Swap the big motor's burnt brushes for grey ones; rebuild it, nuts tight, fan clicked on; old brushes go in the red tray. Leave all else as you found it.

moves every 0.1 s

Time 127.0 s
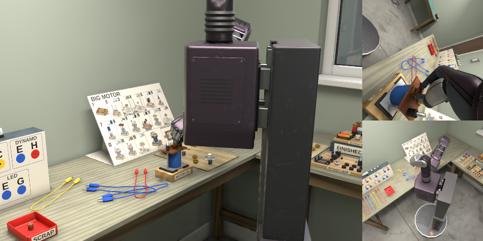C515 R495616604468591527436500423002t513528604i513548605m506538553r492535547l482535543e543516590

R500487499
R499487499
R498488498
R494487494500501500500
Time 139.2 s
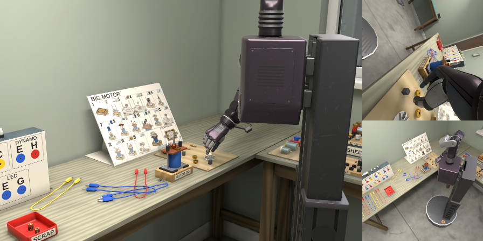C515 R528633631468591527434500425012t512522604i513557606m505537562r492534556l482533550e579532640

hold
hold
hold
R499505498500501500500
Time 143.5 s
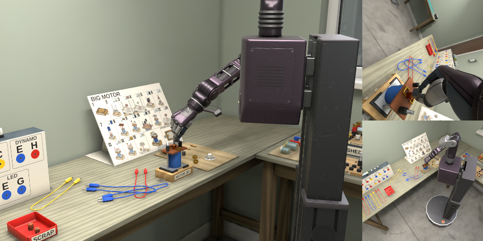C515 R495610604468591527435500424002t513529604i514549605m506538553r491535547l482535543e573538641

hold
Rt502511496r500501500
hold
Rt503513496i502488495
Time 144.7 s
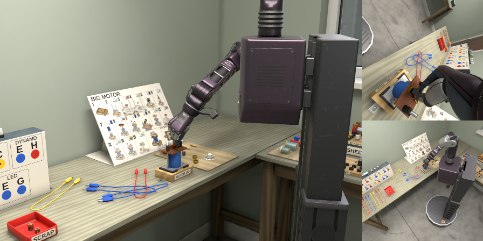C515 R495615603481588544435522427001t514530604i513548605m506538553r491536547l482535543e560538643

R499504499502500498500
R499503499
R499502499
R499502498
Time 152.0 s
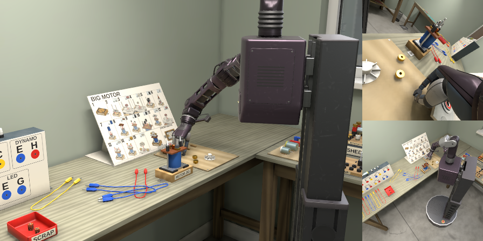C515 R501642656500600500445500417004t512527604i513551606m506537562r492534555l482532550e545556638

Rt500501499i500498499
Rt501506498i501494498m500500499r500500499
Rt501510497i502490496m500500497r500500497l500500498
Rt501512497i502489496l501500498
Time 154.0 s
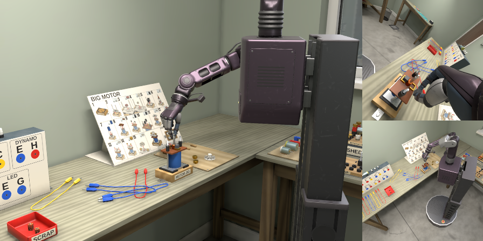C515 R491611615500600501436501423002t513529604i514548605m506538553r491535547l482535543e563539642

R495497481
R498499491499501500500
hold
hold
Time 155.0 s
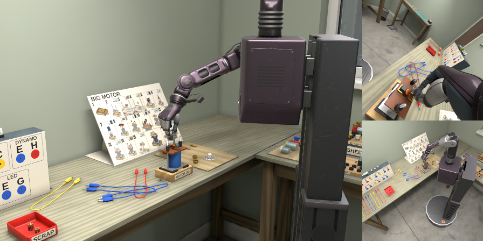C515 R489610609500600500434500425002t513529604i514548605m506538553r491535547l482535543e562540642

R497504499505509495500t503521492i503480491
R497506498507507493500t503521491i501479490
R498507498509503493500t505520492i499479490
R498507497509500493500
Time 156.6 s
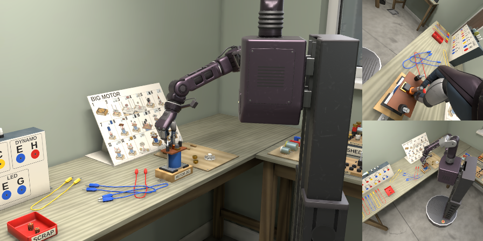C515 R488617608514598514429519432002t513529604i513548605m506538553r491536547l482535543e553544642

R503503502490500508500
R503503503490500509500
R502503503491500508500
R501502502494500505500
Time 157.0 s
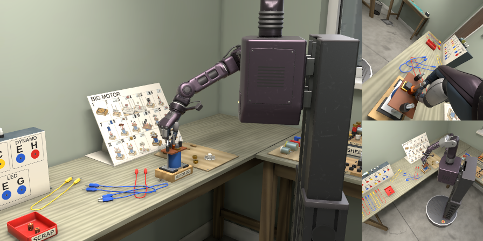C515 R489618609502600501428502431001t513530604i513548605m506538553r491536547l482535543e559543642

R501502500498500502500
hold
R500501499
hold
R500502499
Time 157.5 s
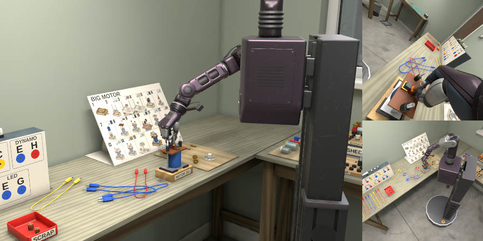C515 R489618609501600500428501431001t513530604i513548605m506538553r491536547l482535543e559542642

R500503499
hold
R500501500
R500500500t502511497i502489496
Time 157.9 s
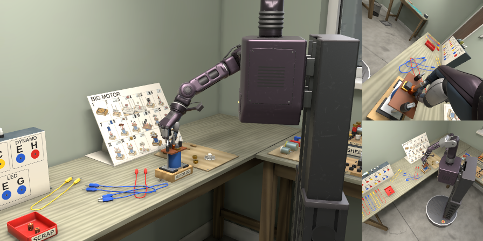C515 R489618609501600500428501431001t513530604i513548605m506538553r491536547l482535543e559542642

R500499500t500499500i500499500
R500499499t500498500i500502500
R500499499t500496500i500504500
R500496499t500494500i499507500m500500502r500500501l500500501
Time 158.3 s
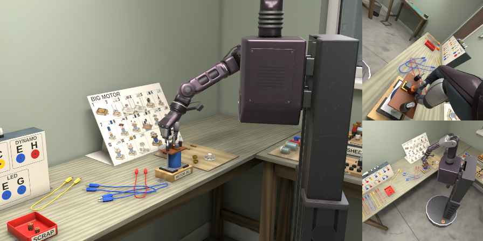C515 R489617609501600500428501431007t513526604i513551606m506538553r491536547l482535543e560542642

R500490499i499507500m500499505r500499504l500500503
R500485499t500497500i500504500m500499504r500499503l500499502
R500482501i500501500m500498504r500499505l501498504
R499483503m499499503r500500503l500499503
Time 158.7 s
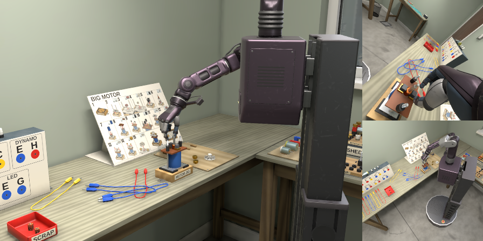C515 R489611610501600500428501431012t513522604i513557606m506536558r491535552l482533547e561541642

R499486506m499499503r500500503
R500491506l500500501
Rm500500502l501500501
Rr500500501
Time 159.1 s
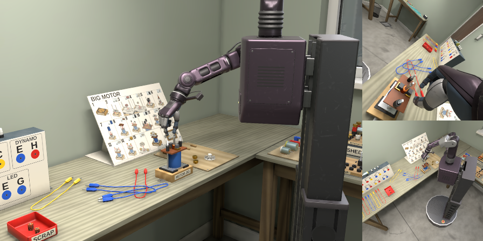C515 R489608612501600500428501431012t513522604i513557606m505536561r491535555l482534549e563539642

Rl500500501
Rm500501501r500499501
R499500501500501500500t500495500i500506499
R499502509500508500500t500483500i500517499
R498506519500517500500t500478500i500522500
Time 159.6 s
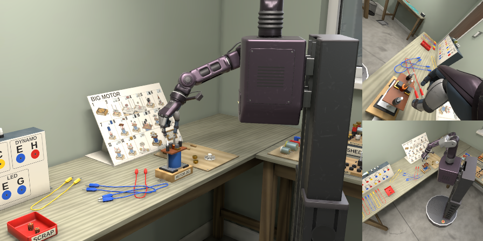C515 R488609615501600500423501436029t513511605i513568605m505536562r491534555l481533549e563539642

R498511530500526500500i500516500
R498514537500531501500
R498515540501534501500
R498516540501534500500
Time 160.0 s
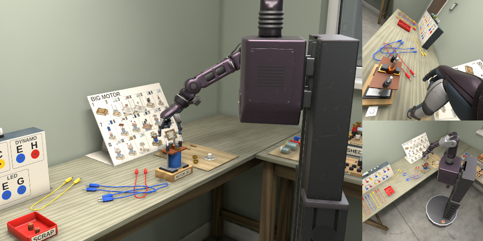C515 R488615630501600499403500475047t513499604i513580605m505536562r491534555l481533549e567538642

R497517540501534500500
R496517540501535500500
R497518540501535500500
R497518540501535501500
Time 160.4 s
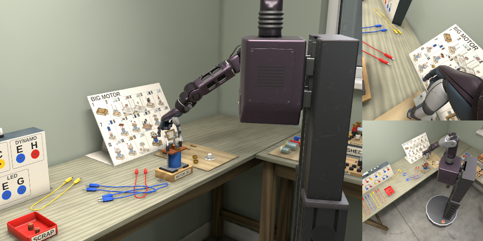C515 R487621645501600499402501517047t513498604i513580605m505536562r491534555l481533549e565540642

R497518540501534501500
R497517538501532500500
R497515531501527500500e483510499
R498511521501520500500
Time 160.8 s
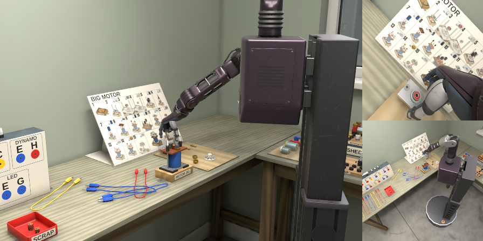C515 R486629661500600499420500561047t513498604i513580605m505536562r491534555l481533549e559545642

R498505511501510500500
hold
hold
hold
Rm500500501
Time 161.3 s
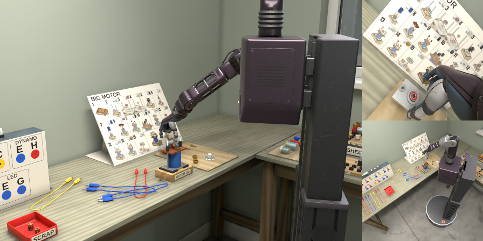C515 R485630663500600500424500565047t513498604i513580605m505536562r491534555l481533549e557546642

Rt500498500i502503500m500501510
Rt500495500i504506500m499511529
Rt500492499i506508499m499537539
Rt500493499i505506499m500549530
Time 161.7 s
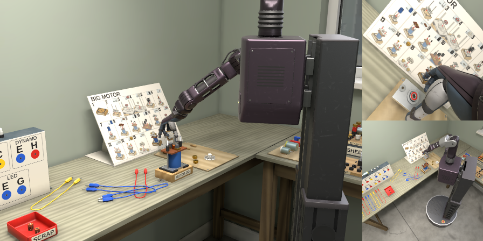C515 R485630663500600500424500565069t513492604i518587605m504559600r491534555l481533549e557546642

Rm501535512
Rm501521501
hold
hold
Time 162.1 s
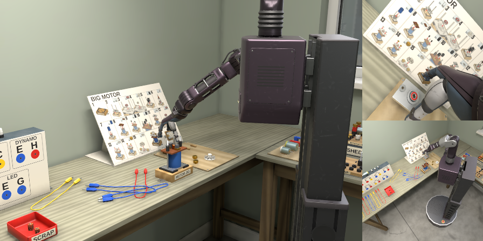C515 R485630663500600500424500565081t512489603i520589604m505589605r491534555l481533549e557546642

R501508499t500505501i500495501m500496500l501499501
R502515499
R502518499t500508501i500494501m500495500
R501515499t500512500i500489500m500491500
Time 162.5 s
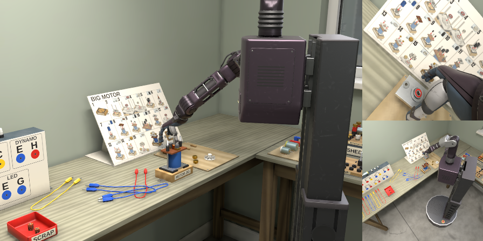C515 R486636663500600500424500565074t513497604i520582606m505584605r491534555l482533550e556548641

R500511499t500513500i500488500m500488500
R500508499t500511500i500490500m500488500
Ri500496500m500494500
Rt500501500i500501500m500495500
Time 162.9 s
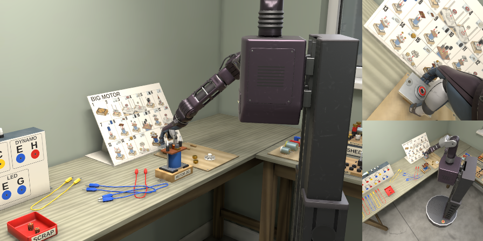C515 R486639663500600500424500565054t513507604i520573606m505573605r491534555l482533550e554550641

R500500499t500507500i500498500m500498500l500500499
Rt500513499i500494500m500495499r500500498l500500498
Rt501518498i500492500m500493499l501500498
Rr500500497l501500498
Rm500492499l501500498
R500498499r500500498
R500494499r500500498l500500498e499494500
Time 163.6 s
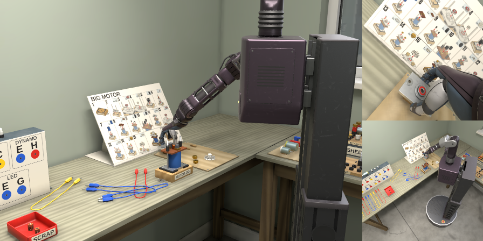C515 R486638663500600500424500565052t513508604i520572606m505572605r492533552l483533547e554550641

R500488499e498488500
R500481499r500500498l500500498e499482500
R500476499e501478500
R500471499r500501498l500501498e502475501
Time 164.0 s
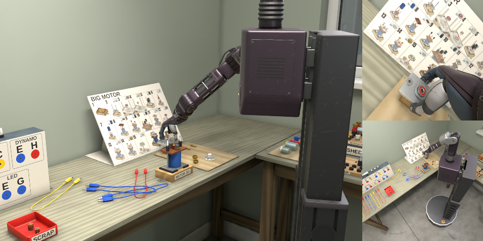C515 R486632663500600500424500565052t513508604i520572606m505572605r492533550l482533545e554543641

R500474499e501476501
R500478499e501480500
R500480499e500481500
R501480499r500501499l500501499e500481500
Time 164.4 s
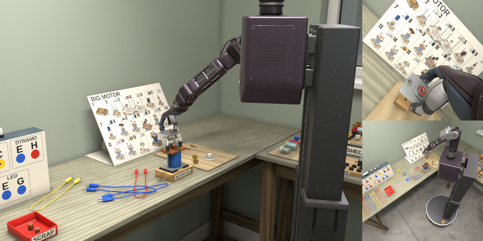C515 R486622663500600500424500565052t513508604i520572606m505572605r492534549l482534543e555534641

R500479498e500481500
R501479498e500480500
R500479499e499480500
R500480499r500501499e499481500
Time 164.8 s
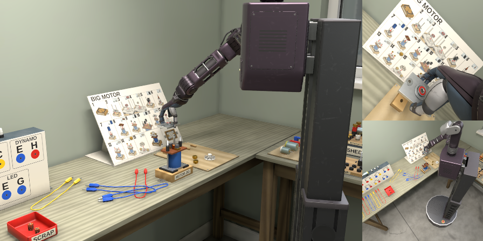C515 R486614663500600500424500565052t513508604i520572606m505572605r492535548l482535543e555526641

R500480499e500481500
R500480498e500481500
R500481499e499482500
R500482499e499482500
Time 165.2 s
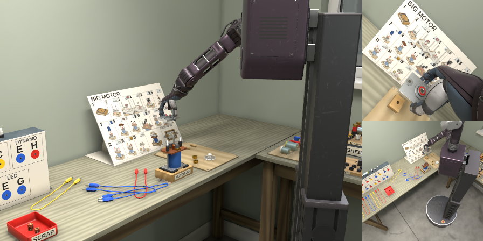C515 R486606663500600500424500565052t513508604i520572606m505572605r492536547l482535542e555518641

R500483499e500484500
R500483498e500485500
R501483498e500484500
R500482499e500483500
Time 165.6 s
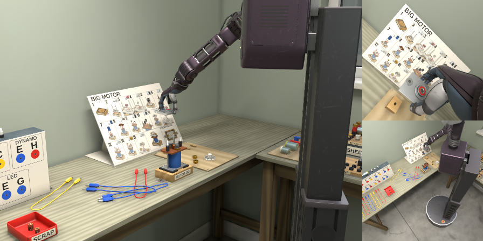C515 R486599663500600500424500565052t513508604i520572606m505572605r492536547l482535542e555511641

R500484499e499485499
R500489499e497487499
hold
hold
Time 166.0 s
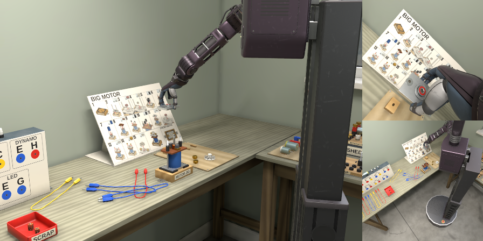C515 R486595663500600500424500565052t513508604i520572606m505572605r492536547l482535542e554506641

hold
R501498499
hold
hold
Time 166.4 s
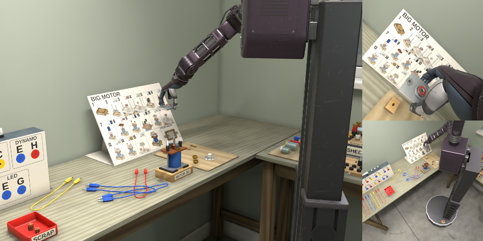C515 R486595663500600500424500565052t513508604i520572606m505572605r492536547l482535542e554506641

R500495499
R500491498
R501491494
R502495487
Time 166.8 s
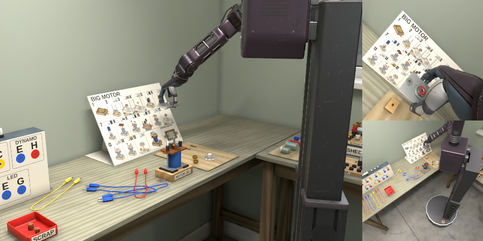C515 R486593663500600500424500565052t513508604i520572606m505572605r492536547l482535542e555505641

R503500478
R503503470
R504505466
R504505464
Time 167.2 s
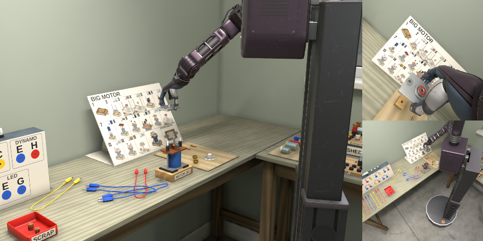C515 R487594652500600500424500565052t513508604i520572606m505572605r492536547l482535542e556506641

R504506464
R504506464
R504507464
R504507464
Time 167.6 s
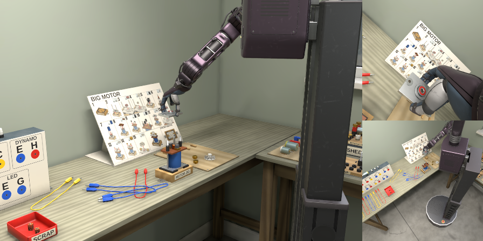C515 R489596639500600500424500565052t513508604i520572606m505572605r492536547l482535542e555509641

R504507464
R504507463
R504507464
R504507464
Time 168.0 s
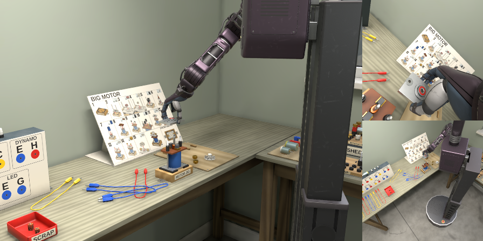C515 R490600623500600500424500565052t513508604i520572606m505572605r492536547l482535542e552514639

R504507465e488515492
R503507467e487514492
R502507472
R502506478
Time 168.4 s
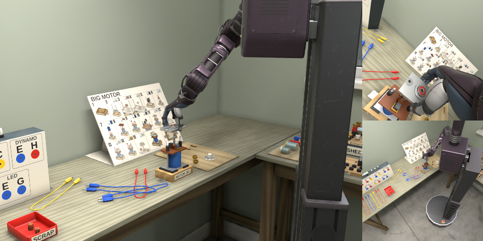C515 R492603610500600500424500565052t513508604i520572606m505572605r492536547l482535542e547520636

R502504487
hold
R501500498
hold
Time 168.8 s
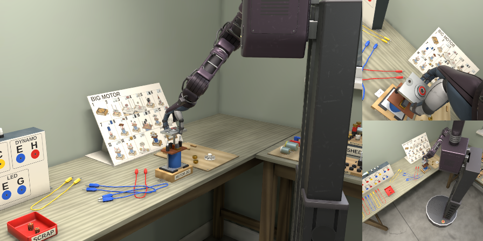C515 R492604607500600500424500565052t513508604i520572606m505572605r492536547l482535542e546522635

R500499499
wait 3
R500498499
hold
hold
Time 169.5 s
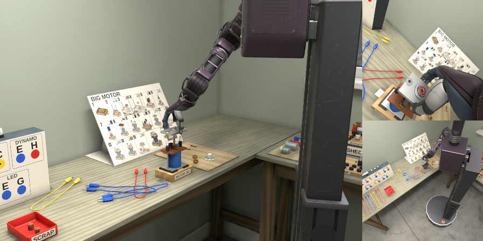C515 R492604607500600500424500565052t513508604i520572606m505572605r492536547l482535542e546522635

hold
R500502499t502519498i499491500m500491499
R500505499501500501500t502521497i498490499m500490498
R501507498
R501508498
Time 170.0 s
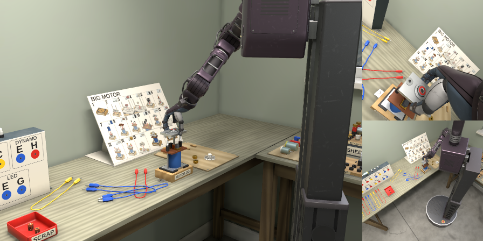C515 R492606607499600501424499565051t514509604i519572605m505572605r492536547l482535542e546524634

R500508499t501521497
R500508499
R500507499
R500508499
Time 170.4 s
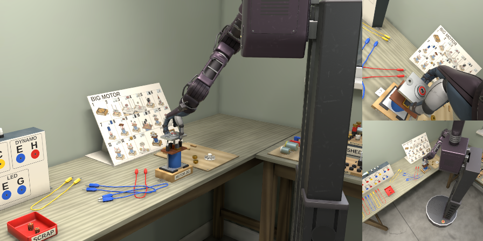C515 R492610607499600501424499565051t514509605i519572605m505572605r492536547l482535542e546526633

R500508499
R500508499
R500508499
R500509499
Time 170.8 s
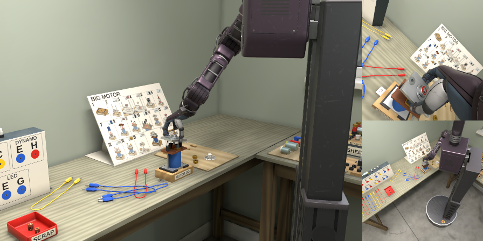C515 R492612607499600501424499565051t513509604i519572605m505572605r492536547l482535542e545527632

R500510499
R500509499t500521497i500490500
R499504500
hold
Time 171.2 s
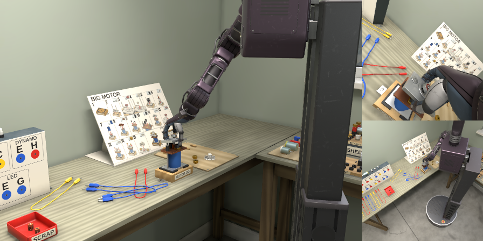C515 R492615607499600501424499565047t513512604i519571605m505571605r492536547l482535542e545529631

hold
R499500499
R498500499500499499500
hold
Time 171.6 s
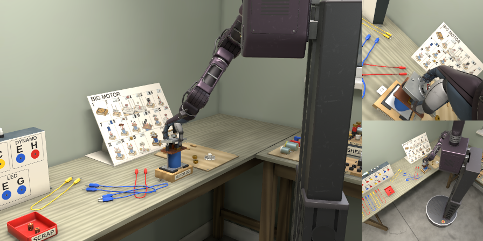C515 R492615607499600501424499564047t513512604i519571605m505571605r492536547l482535542e545529631

R499500497499500500500
R501500497499501500500
hold
R502500499
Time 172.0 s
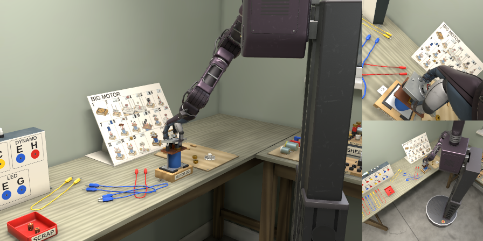C515 R492615606499600500424499565047t512512604i519571605m505571605r492536547l482535542e545529631

R502500500500499499500
R502500502
R501500502
R500500502500501500500
